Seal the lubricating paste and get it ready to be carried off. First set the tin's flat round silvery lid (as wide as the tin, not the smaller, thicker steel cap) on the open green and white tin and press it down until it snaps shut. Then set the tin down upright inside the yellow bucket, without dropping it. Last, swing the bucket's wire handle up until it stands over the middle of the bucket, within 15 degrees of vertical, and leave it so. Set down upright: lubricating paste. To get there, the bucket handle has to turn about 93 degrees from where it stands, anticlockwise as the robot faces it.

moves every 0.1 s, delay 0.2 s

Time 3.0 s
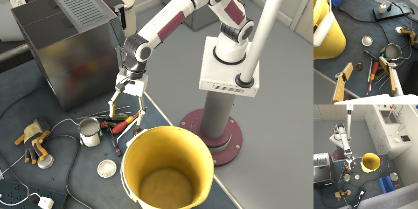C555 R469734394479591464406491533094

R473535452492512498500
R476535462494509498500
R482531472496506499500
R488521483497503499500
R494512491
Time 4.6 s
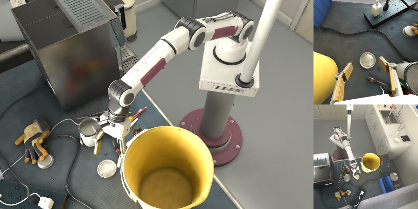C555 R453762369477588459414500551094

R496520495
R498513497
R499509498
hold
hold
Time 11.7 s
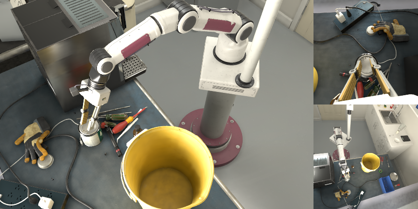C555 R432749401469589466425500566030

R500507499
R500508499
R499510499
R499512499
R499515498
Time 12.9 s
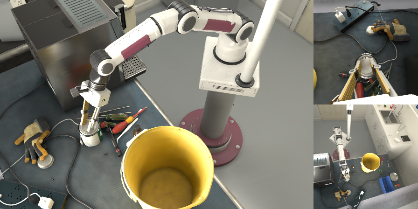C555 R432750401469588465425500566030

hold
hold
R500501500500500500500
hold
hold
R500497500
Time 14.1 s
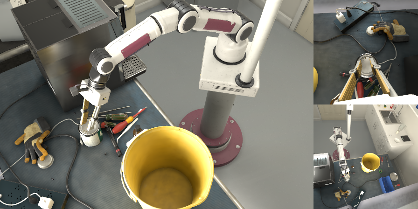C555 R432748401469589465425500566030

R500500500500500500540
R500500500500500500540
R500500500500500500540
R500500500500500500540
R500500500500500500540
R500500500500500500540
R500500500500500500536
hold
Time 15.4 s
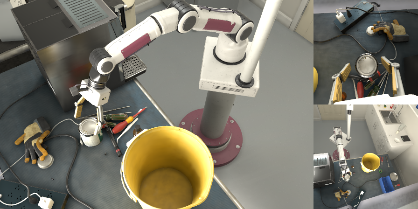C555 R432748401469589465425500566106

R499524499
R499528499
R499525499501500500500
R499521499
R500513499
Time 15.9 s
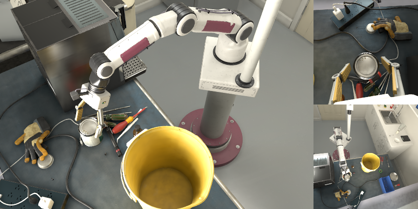C555 R432756401470589466425500566105

R500506500
hold
hold
hold
R500500500500500499460
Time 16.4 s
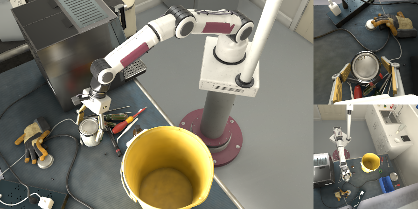C555 R432760401470589467425500566106

hold
hold
hold
hold
hold
R500497501
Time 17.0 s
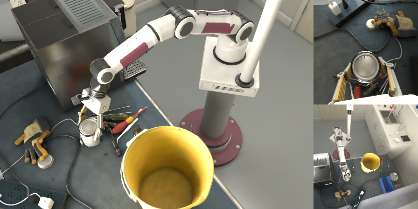C555 R432760401471590467425500566085

R500485501
R501468501
R502449501499499502500
R505437500499499503500
R510433499498498504500
R515433496497498504500
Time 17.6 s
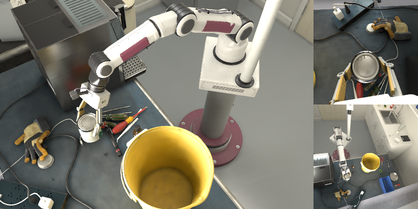C555 R432747401470589466425500566085

R522437494496497504500
R528440492496496504500
R535444490497495504500
R540447487497495504500
R544451485497494503500
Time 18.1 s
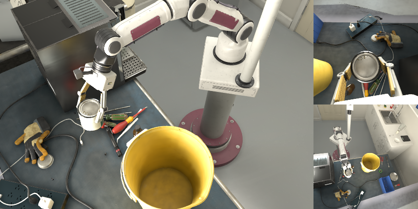C555 R443718398466585460421498562085

R547454484497493502500
R549458483498493502500
R551459481498492502500
R552462479497492502500
R553465477497491502500
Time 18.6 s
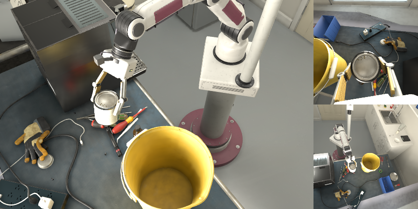C555 R464700391467582454416497554085

R554470474497491502500
R554474471497491501500
R555479468497490501500
R555484466498490501500
R555490463498489501500
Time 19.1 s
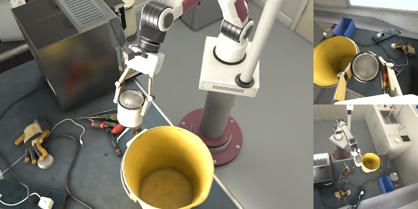C555 R487688379472579446409496542085

R554493462499489500500
R553496461499489500500
R550498463499490500500
R541498469499491501500
R530499478499493501500
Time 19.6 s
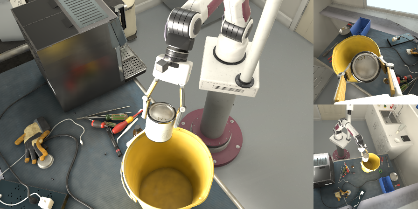C555 R509686363479578441404496528085

R517499487
hold
hold
hold
R500499501
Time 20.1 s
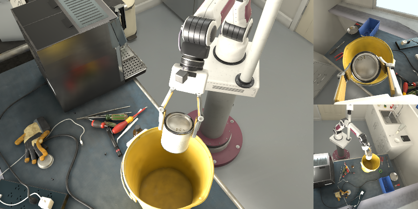C555 R515686359482578440403495523085

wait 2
R499507496
R497519490501500499500
R494535483503500498500
R493546478504499498500
R492554474504499498500
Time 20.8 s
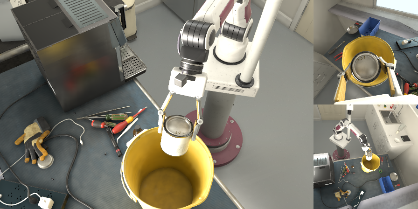C555 R515692356483579441403496523085

R492557473504499498500
R491557473504500498500
R491556474504500498500
R492556476504500498500
R493555478504499498500
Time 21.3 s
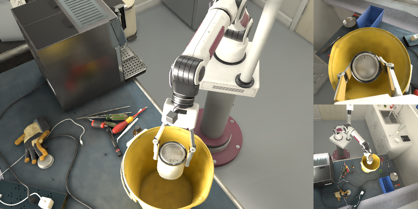C555 R511716345486583446403498522085

R494555481504499498500
R495554483503500498500
R496553486503500498500
R496552488503500498500
R496549491503500499500
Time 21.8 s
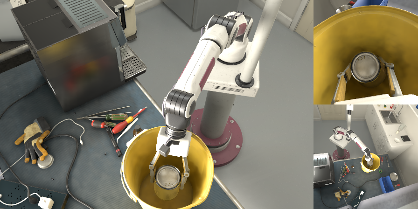C555 R508739336489587451402500522085

R497544493503500499500
R499534495
R499524497
R500515499
R500510500
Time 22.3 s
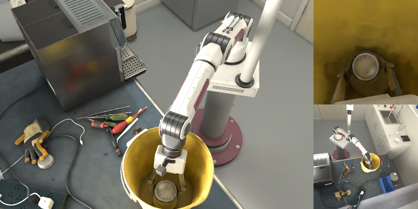C555 R507758333490589455402500522085

R500506500
hold
hold
R500499500500500500500
hold
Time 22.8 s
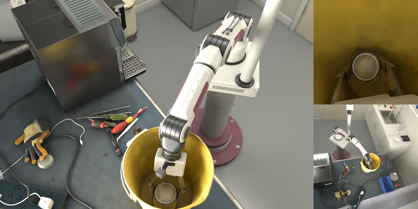C555 R507759333490588454402500522085

hold
hold
R500499500500500500517
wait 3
R500500500
hold
R500500500
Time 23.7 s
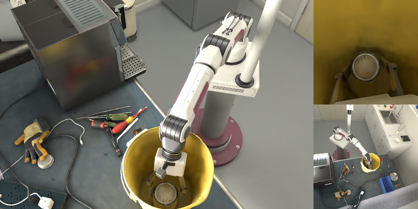C555 R507759333490588454402500522102

R501489502
R502474504
R502456506499500500500
R503443507497500501500
R503435507495500502500
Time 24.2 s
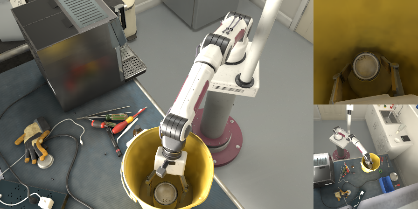C555 R508752334490588454402500522102

R504432508494500503500
R503431507493500503500
R502431507493500504500
R499433507492500505500
R493436507491499508500
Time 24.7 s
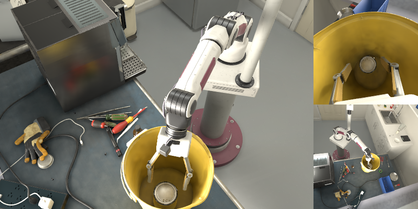C555 R509726337487584447402498522102

R477444510490498514500
R461453513489496521500
R450461519489495527500
R446465523490495530500
R449469527492496532500
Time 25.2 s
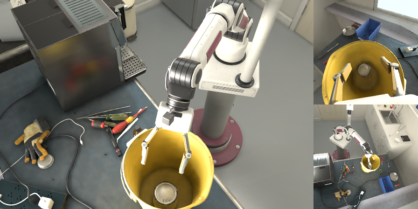C555 R501702341474572436403483520102

R453473530493496532500
R459478532495496533500
R463483534497496533500
R470488534499496533500
R476493535500496533500
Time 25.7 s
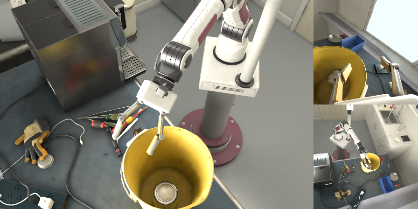C555 R479690354449544426422439517102

R482500535501495532500
R486507535502495532500
R494517533504495532500
R502527530505494532500
R508539527506494531500
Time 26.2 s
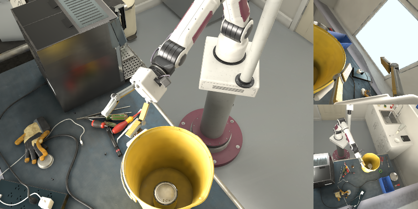C555 R471690368441518422458410511102

R514550524506493528500
R517555518506494523500
R518555513506494518500
R515545507504495512500
R511534504503497507500
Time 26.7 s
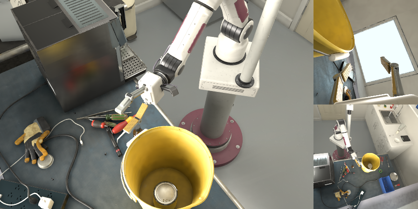C555 R476708378443503418493400501102

R506519502
R503509500501499501500
hold
hold
hold
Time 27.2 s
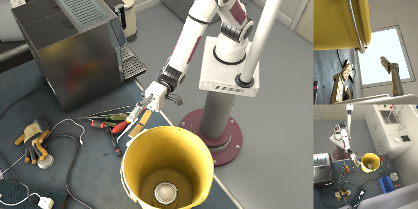C555 R479719379446501416502400497102

R500500500500500500460
R500500500500500500460
R500500500500500500460
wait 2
R500500500500500500460
R500500500500500500466
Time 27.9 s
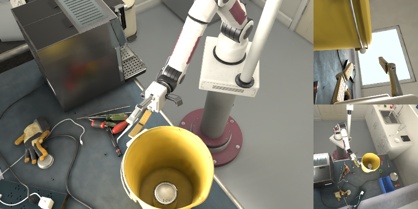C555 R479719379447501415502400497066

hold
hold
hold
R499499496
R498499486
R497499477
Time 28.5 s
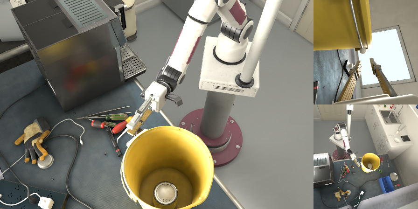C555 R479719379447501415502400497032

R496500471
R496500472
R497500478
R498499484500500501500
R499497489501500501500
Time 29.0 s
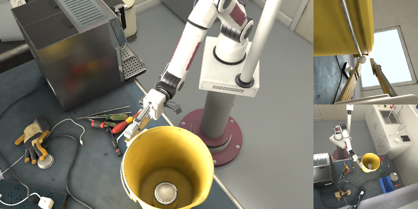C555 R478719368447501415502400497032

R499494493502500502500
R499491497502501502500
R500488499503501503500
R501484499504501504500
R502479498506500506500
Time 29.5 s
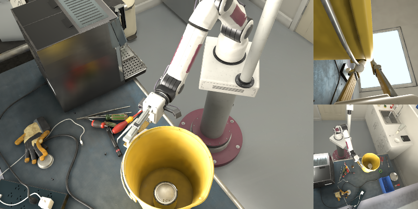C555 R477717365446502416505400495032

R503476497508500508500
R504472496510501509500
R505470494511501510500
R508466490513501512500
R512463484516502515500
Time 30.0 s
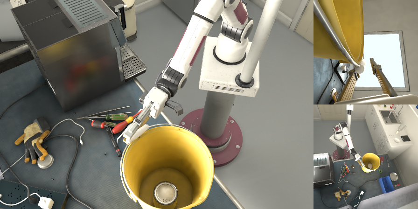C555 R479705364445506417517403481032

R516462479517502516500
R519465476517502516500
R519470477515501515500
R520474478514501514500
R519479479513501513500
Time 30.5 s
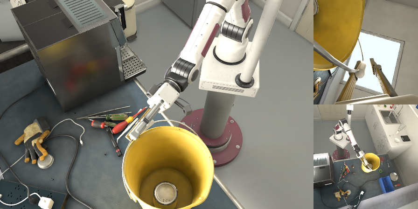C555 R486690355440512421537417459032

R519482479513501512500
R519484479512501512500
R520486478512500512500
R521488477513500513500
R522489476513500513500
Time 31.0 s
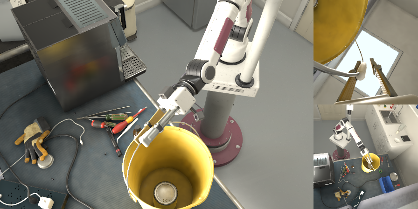C555 R493683347437515424549431446032

R523491475513501513500
R523495475512501513500
R519498480510501511500
R513499487507500507500
R506500494
